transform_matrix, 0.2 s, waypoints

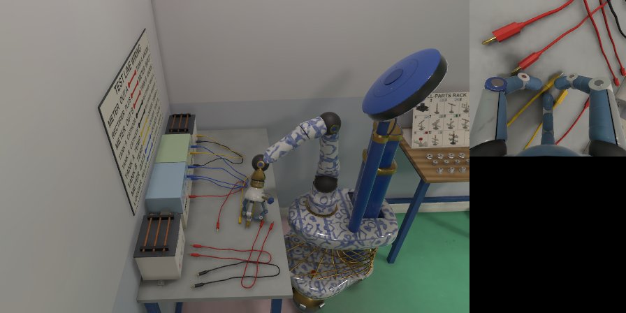R 427 212 16, 18 48 -86, 96 9 26, 23, tips 0 -19 133, 17 10 133, -17 10 132. Base. Camera 474 1164 1134, 1 -78 -63, -100 1 -3
matrix: -0.204 0.961 0.185 0.427 0.874 0.094 0.477 0.212 0.441 0.259 -0.859 0.016; gripper: 0.023; thumb: 0.000 -0.019 0.133; index: 0.017 0.010 0.133; middle: -0.017 0.010 0.132
base: 0.000 0.000 0.000

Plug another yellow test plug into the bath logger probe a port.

matrix: -0.197 0.963 0.185 0.428 0.873 0.087 0.479 0.212 0.445 0.256 -0.858 0.014; gripper: 0.024; index: 0.018 0.010 0.133; middle: -0.018 0.010 0.132
